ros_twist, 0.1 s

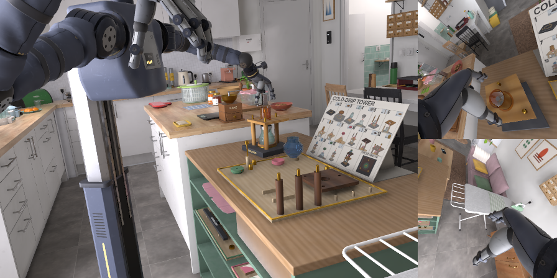R 374 -500 499, 0 0 -100, 100 0 0, 96, tips 15 -12 123, 21 106 124, 4 106 125, -13 107 122, -28 104 102. L 397 673 264, 0 1 -100, -60 -80 -1, 96, tips 15 12 123, 24 -106 124, 6 -106 126, -10 -40 66, -22 -39 59. Base. Camera 564 -992 496, -27 93 -24, 96 25 -9

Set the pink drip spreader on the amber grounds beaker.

right_twist: {linear: {x: 0.000, y: 0.000, z: 0.000}, angular: {x: 0.00, y: 0.00, z: 0.00}}
right_gripper: {position: 0.096}
right_thumb: {thumb_x: 0.000, thumb_y: 0.000, thumb_z: 0.000}
right_index: {index_x: 0.000, index_y: 0.000, index_z: 0.000}
right_middle: {middle_x: 0.000, middle_y: 0.000, middle_z: 0.000}
right_ring: {ring_x: 0.000, ring_y: 0.000, ring_z: 0.000}
right_little: {little_x: 0.000, little_y: 0.000, little_z: 0.000}
left_twist: {linear: {x: 0.003, y: -0.007, z: 0.025}, angular: {x: 0.00, y: 0.00, z: 0.00}}
left_gripper: {position: 0.096}
left_thumb: {thumb_x: -0.001, thumb_y: -0.075, thumb_z: 0.007}
left_index: {index_x: 0.004, index_y: 0.047, index_z: 0.009}
left_middle: {middle_x: 0.001, middle_y: 0.054, middle_z: -0.009}
left_ring: {ring_x: 0.000, ring_y: 0.000, ring_z: 0.000}
left_little: {little_x: 0.000, little_y: 0.000, little_z: 0.000}
cmd_vel: {linear: {x: 0.000, y: 0.000}, angular: {z: 0.00}}
